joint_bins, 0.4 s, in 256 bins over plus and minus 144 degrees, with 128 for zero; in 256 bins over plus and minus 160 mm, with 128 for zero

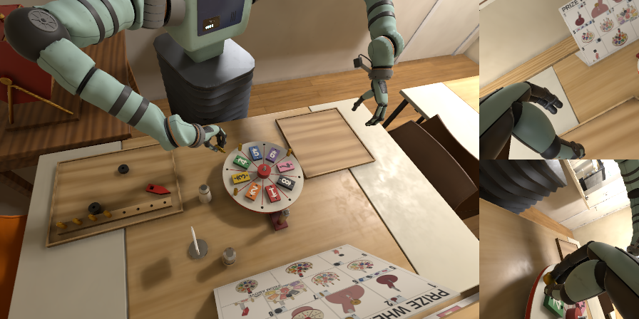R joints 93 85 -117 113 -27 37 46, 404 -233 119, 22 22 -95, -24 96 17, 8, tips 13 30 105, 17 51 106, 3 50 106. L joints 96 65 -99 86 -88 32 -158, 622 192 193, -7 -29 -96, -97 26 -1, 57, tips 13 -4 104, 18 -74 105, 4 -74 105. Torso joints 217. Base. Camera 765 -479 706, -40 39 -83, 62 78 7

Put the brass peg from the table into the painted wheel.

90 133 161 133 179 120 96 0 128 128 128 128 128 128 128 128 128 128 128 128 128 128 128 128 183 128 128 128 128 128 128 128 128 128 128 128 128 128
